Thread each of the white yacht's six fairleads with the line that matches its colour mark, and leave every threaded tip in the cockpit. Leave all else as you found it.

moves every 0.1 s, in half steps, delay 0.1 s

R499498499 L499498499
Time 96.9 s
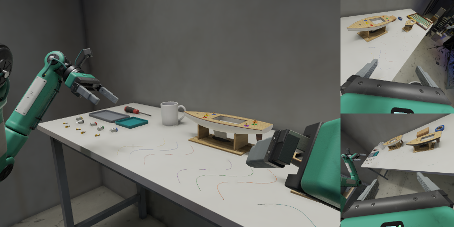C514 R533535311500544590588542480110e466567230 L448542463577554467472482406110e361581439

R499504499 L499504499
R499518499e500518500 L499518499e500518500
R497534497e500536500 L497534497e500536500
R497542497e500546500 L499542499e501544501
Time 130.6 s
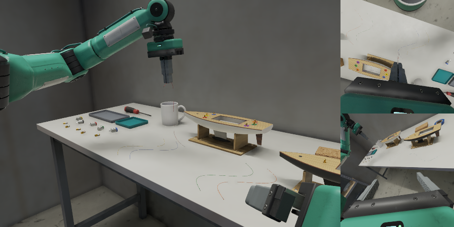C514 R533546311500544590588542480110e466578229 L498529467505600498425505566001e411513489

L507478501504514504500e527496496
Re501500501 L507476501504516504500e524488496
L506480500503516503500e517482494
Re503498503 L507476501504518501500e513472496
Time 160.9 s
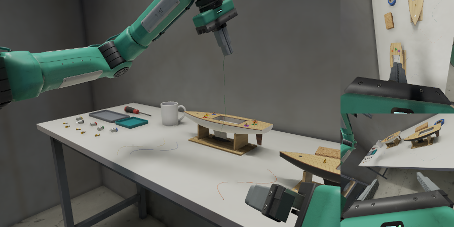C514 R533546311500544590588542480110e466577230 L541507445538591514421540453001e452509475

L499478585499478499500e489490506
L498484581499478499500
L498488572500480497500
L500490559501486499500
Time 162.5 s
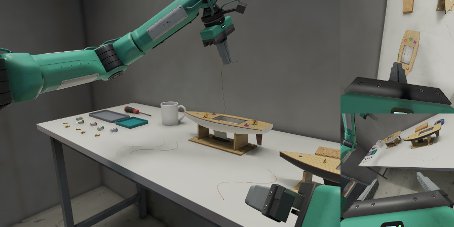C514 R533546311500544590588542480110e466578229 L548519468534592519434538436001e448511478

L544574445494502500500
L546576444493502501500
L546576444
L541576448494500503500
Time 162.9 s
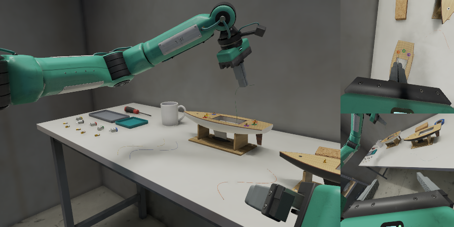C514 R533546311500544590588542480110e466578229 L558536457533593514433534434001e454517474

L537576452494502506500
L533576462494500508500
L527574468493498510500
L524562470491492508500
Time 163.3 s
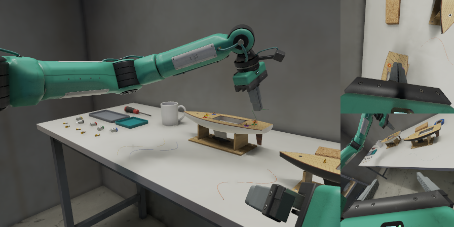C514 R533546311500544590588542479110e466578229 L566553447528595510431528433001e462523468

L524546473491482506500
L520522480486452500500
L516506490480424494500
L511498497477410491500
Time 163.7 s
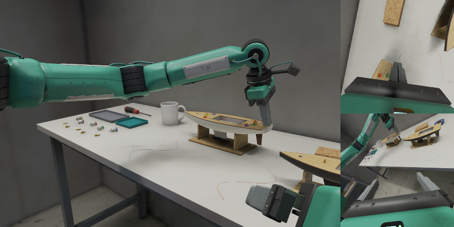C514 R533546311500544590588542480110e466578229 L571562443523597507450518415001e468526461

L511498497477408491500
L510496501477404491500
L508496503479404493500
L506496503479406493500
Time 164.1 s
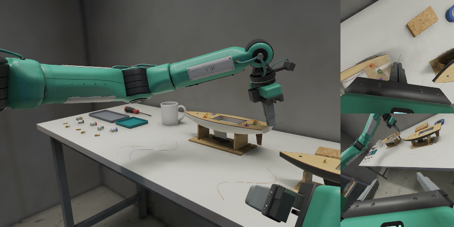C514 R533546311500544590588542480110e466578229 L574562443524597507518503402001e471528459

L503496506479406493500
L500494506477406491500
L497496506477406491500
L494496506479406493500
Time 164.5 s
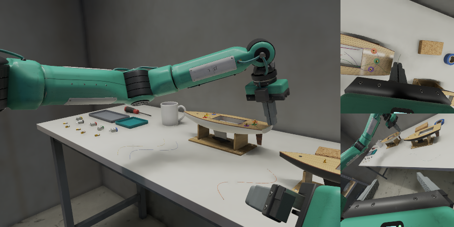C514 R533546311500544590588542480110e466578229 L575562444524597507576486437001e472530457

L496496504480406494500
L494496503482404496500
L491498503483402497500
L489498503486402500500
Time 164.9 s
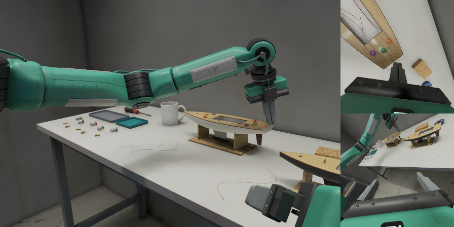C514 R533546311500544590588542480110e466578229 L574561446522597509597478504001e473532456

L489498500489408500500
L490500499493426499500
L490504501496446499500
L494502503499472499500
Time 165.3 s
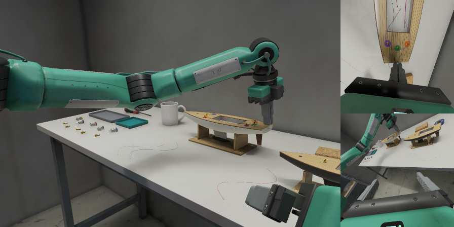C514 R533546311500544590588542480110e466578229 L573562446515598513577480561001e475533453

hold
hold
L497498497500500500500
hold
hold
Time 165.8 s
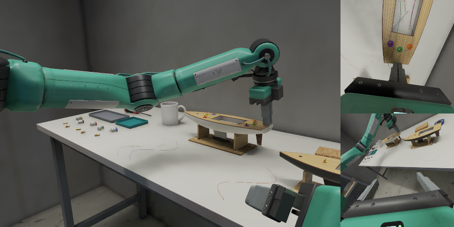C514 R533546311500544590588542480110e466578229 L572563447515598513572480567001e475534453

hold
hold
hold
hold
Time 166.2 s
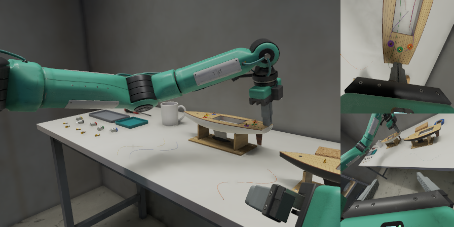C514 R533546311500544590588542480110e466578229 L572563447515598513572480567001e475534453

hold
hold
hold
hold
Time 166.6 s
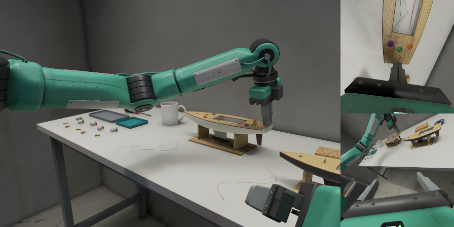C514 R533546311500544590588542480110e466578229 L572563447515598513572480567001e475534453

hold
hold
hold
hold
L494498503
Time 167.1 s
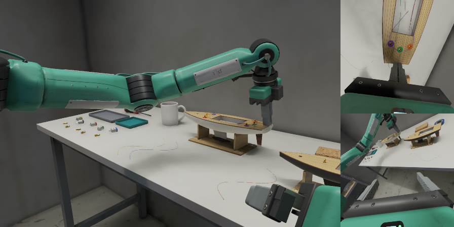C514 R533546311500544590588542480110e466578229 L572563447515598513572480567001e475534453

L493500504
L493500501
L496500499
hold
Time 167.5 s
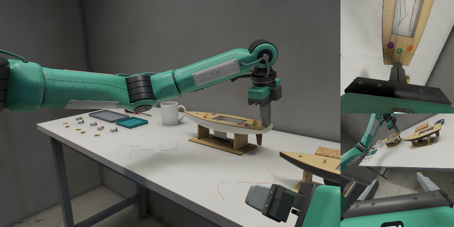C514 R533546311500544590588542480110e466578229 L572563447515598513572480567001e474534454

hold
hold
hold
hold
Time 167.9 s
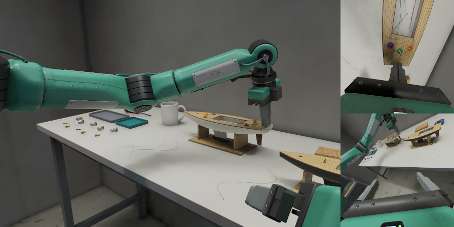C514 R533546311500544590588542480110e466578229 L572563447515598513572480567001e474534454

hold
hold
hold
L497498500
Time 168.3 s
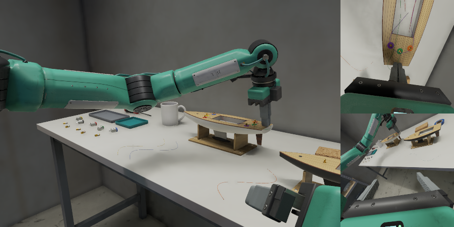C514 R533546311500544590588542480110e466578229 L572563447515598513572480567001e474534454

L496500501
L494500503
L494498503
L494496503
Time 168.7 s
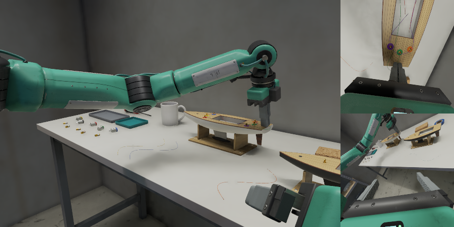C514 R533546311500544590588542480110e466578229 L571564448515598513572480567001e473534454

L494496503
L493496501
L493496501
L491496506
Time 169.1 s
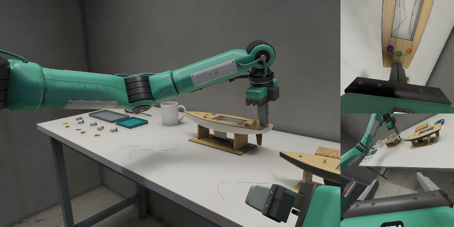C514 R533546311500544590588542480110e466578229 L570564449515598513572480567001e473534455

L489496508
L487496510
L489496508
L489498508
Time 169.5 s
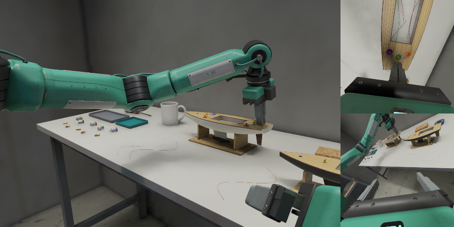C514 R533546311500544590588542480110e466578229 L568563451515598513572480567001e471535457

L489498508
hold
hold
hold
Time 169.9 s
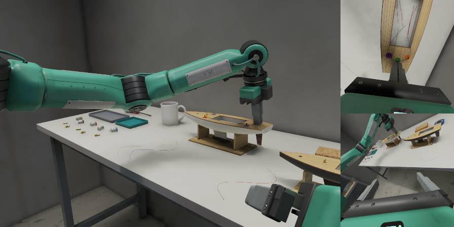C514 R533546311500544590588542480110e466578229 L567563452515598513572480567001e469535458

hold
hold
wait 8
L507496487
L517496478
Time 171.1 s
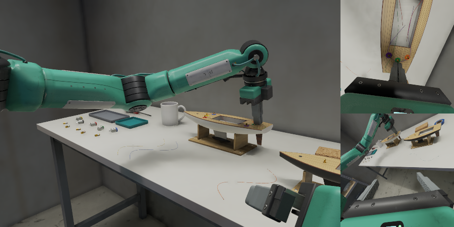C514 R533546311500544590588542480110e466578229 L567563452515598513572480567001e470535458

L521498473
L520498475
L511496483
hold
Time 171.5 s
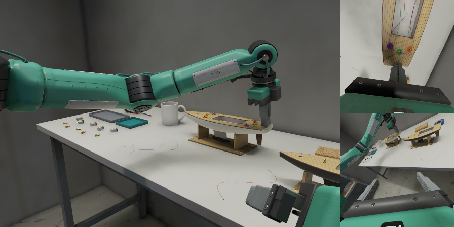C514 R533546311500544590588542480110e466578229 L572563447514598513572480567001e474534454

hold
L497498500
hold
hold
L496496499500494500500
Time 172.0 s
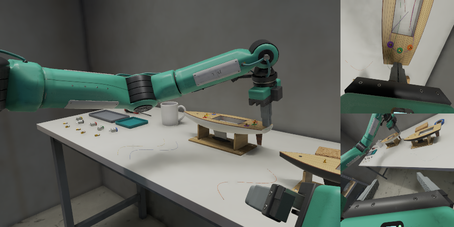C514 R533546311500544590588542480110e466578229 L572563447515598513572480567001e474534453

L496496499500486500500
L496494499500476500500
L494492497500470500500
L494492497500468500500
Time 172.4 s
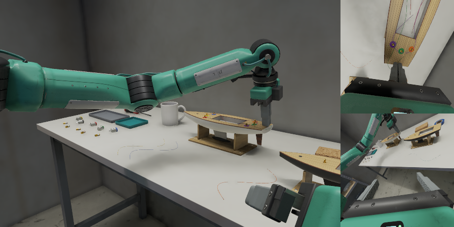C514 R533546311500544590588542480110e466578229 L572563447512598515562481576001e475534453

L494494497500468500500
L496494499500468500500
L496492499500472500500
L496492499501478499500
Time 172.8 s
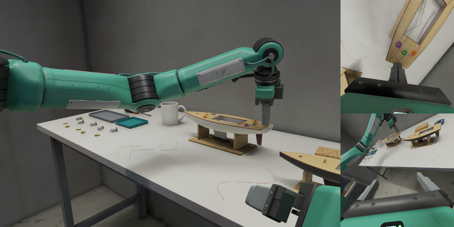C514 R533546311500544590588542480110e466578229 L571562447508598517543481588001e477533451

L496494499501486499500
hold
L497498497500498500500
hold
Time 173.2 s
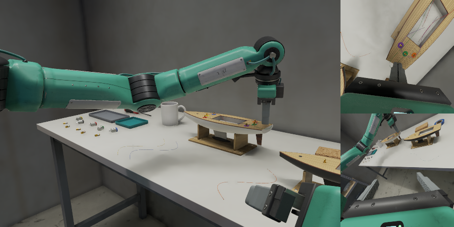C514 R533546311500544590588542480110e466578229 L571562447507598518535480592001e477533450

hold
L496498504
L493498507
L494498506
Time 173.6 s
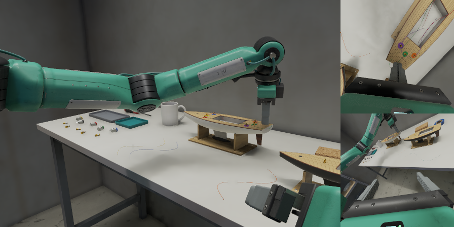C514 R533546311500544590588542480110e466578229 L571562447507598518535480592001e477533450

hold
hold
hold
L497494500
hold
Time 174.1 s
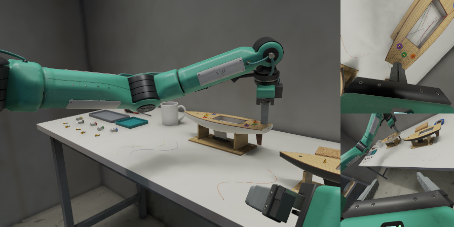C514 R533546311500544590588542480110e466578229 L570562448507598518535480592001e477533451

L496494501
L494496503
L494498503
L493500504
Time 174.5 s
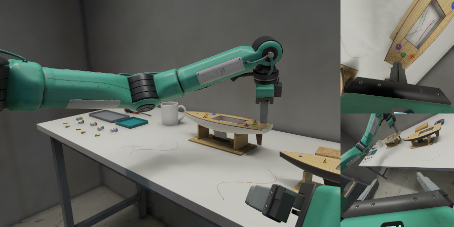C514 R533546311500544590588542480110e466578229 L570561449507598518535480592001e476533451

hold
L497498500
hold
hold
L496498504
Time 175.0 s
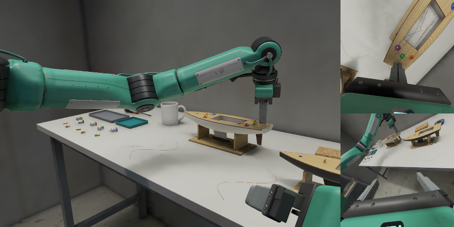C514 R533546311500544590588542480110e466578229 L570562449507598518535480592001e476533452

L494500508
L493502510
L493504510
L493504510
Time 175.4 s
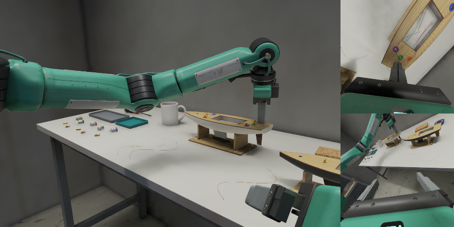C514 R533546311500544590588542480110e466578229 L569562451507598518535480592001e475534452

L493502507
L494500503
hold
hold
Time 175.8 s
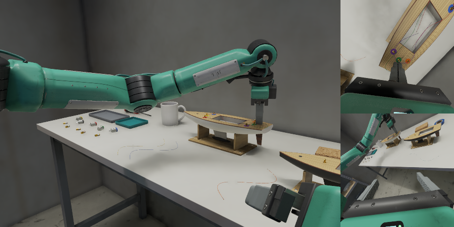C514 R533546311500544590588542480110e466578229 L568563453507598518535480592001e474534454

hold
L497496500500500500508
hold
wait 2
L497492500
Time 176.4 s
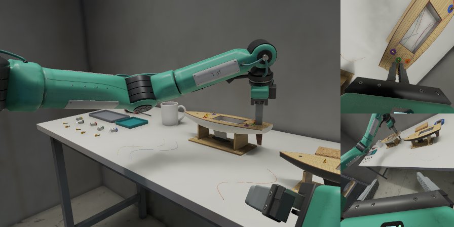C514 R533546311500544590588542480110e466578229 L568563453507598518535480592008e474534454

L494480503
L491478503
L494486500
hold
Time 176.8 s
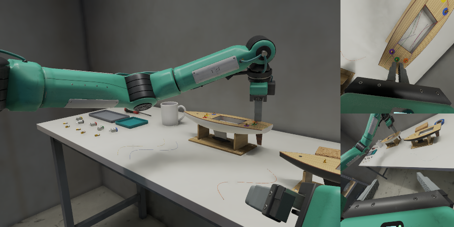C514 R533546311500544590588542480110e466578229 L567560454507598518535480592008e474533454

hold
hold
L493498501499516501500
L487500507496536501500
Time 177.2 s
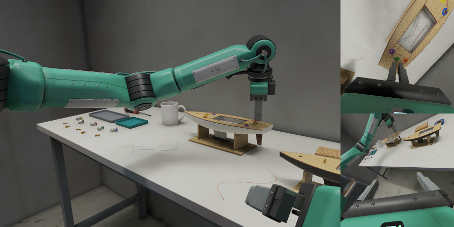C514 R533546311500544590588542480110e466578229 L567560454507598518536481591008e474533454

L482504513493554501500
L480506514490562501500
L483506511492558500500
L489506508496544499500
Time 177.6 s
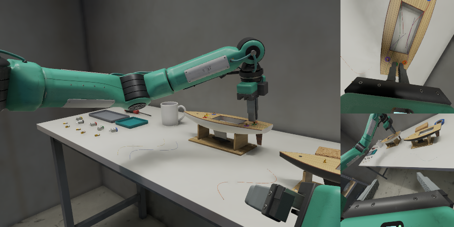C514 R533546311500544590588542480110e466578229 L564562457511599509569486571008e469534460

L491510503499526499500
L494512500500510500497
L497508500
L499502499
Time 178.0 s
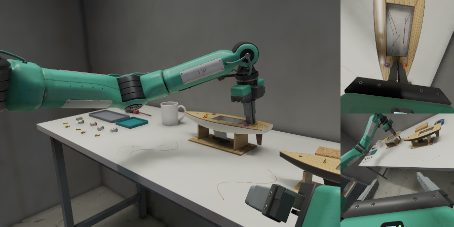C514 R533546311500544590588542480110e466578229 L563564458513599506580486559001e465535462

hold
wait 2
L497500500
L490494507
L480490517
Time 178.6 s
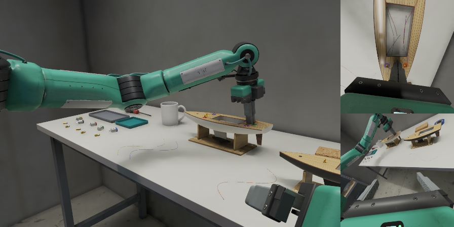C514 R533546311500544590588542480110e466578229 L563564458513599506580486559001e465535462

L469486528501496496500
L460488534503492492500
L454492539504488490500
L453498541506486489500
